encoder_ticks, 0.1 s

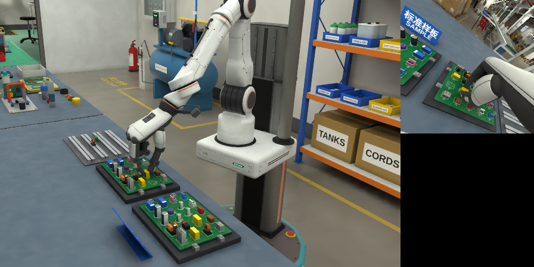R joints -7 -2 133 -59 26 67, 562 9 49, 3 -1 -100, 93 -37 3, 1, tips 21 51 176, 23 83 178, 10 64 89, -15 61 80, -31 59 73. Torso joints 360. Base. Camera 1355 882 605, -72 -60 -35, -64 76 3
1973,2030,3556,1376,2338,2807,1,21,51,176,23,83,178,10,64,89,-15,61,80,-31,59,73,360,0,0,2048

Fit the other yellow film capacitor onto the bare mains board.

1975,2012,3548,1417,2356,2751,6,21,45,176,22,88,178,10,63,91,-15,60,82,-31,58,75,360,0,0,2048
